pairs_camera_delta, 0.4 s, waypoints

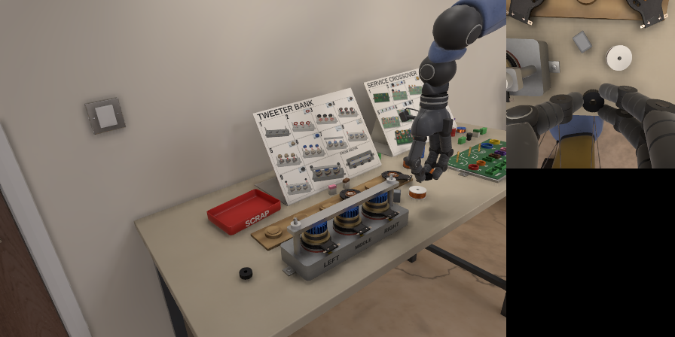R 455 10 878, 11 91 40, 86 -28 42, 18, tips 0 -21 176, 15 20 178, -15 21 177. Base. Camera 1382, -11 -91 -40

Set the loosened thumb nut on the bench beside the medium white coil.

position x=+40 y=+52 z=+35 rotation rx=+4.6 ry=+35.2 rz=+15.0 grip=-14 thumb thumb_x=+0 thumb_y=+11 thumb_z=-4 index index_x=+0 index_y=-9 index_z=-3 middle middle_x=+0 middle_y=-9 middle_z=-3 | base forward=+0 left=+0 turn_left=+0.0
